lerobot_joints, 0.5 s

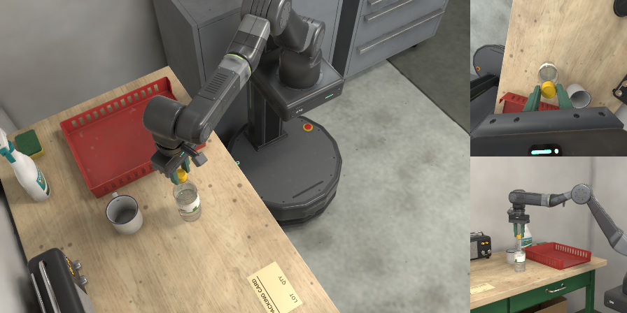R joints 56 49 37 0 93 98, 370 -584 1116, 1 -1 -100, 43 -90 1, 31. Torso joints 465. Camera 976 -721 2083, -50 24 -83, 50 87 -5
{"j1.pos": 56.3, "j2.pos": 49.3, "j3.pos": 36.7, "j4.pos": 0.0, "j5.pos": 93.2, "j6.pos": 98.4, "grip.pos": 29, "t1.pos": 465.1}

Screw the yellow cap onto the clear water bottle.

{"j1.pos": 56.4, "j2.pos": 50.1, "j3.pos": 38.1, "j4.pos": 0.2, "j5.pos": 91.8, "j6.pos": 131.7, "grip.pos": 19, "t1.pos": 464.2}
